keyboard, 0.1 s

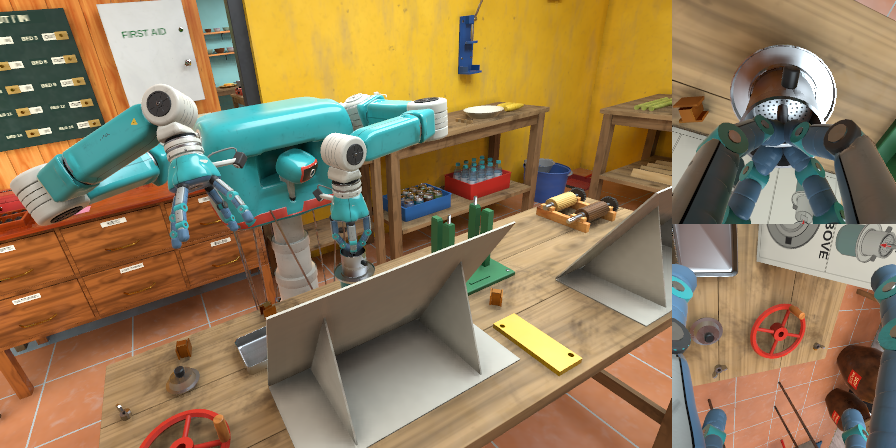R -240 264 575, 22 88 -41, -22 -37 -90, 126, tips 0 -73 123, 72 0 123, 0 72 123, -72 0 123. L -7 411 737, 0 100 1, -6 -1 100, 5, tips 0 8 122, 7 0 122, 0 -11 121, -8 0 123. Base. Camera 1358, -5 43 90, 99 11 0

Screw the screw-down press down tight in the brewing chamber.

L> e10 x5
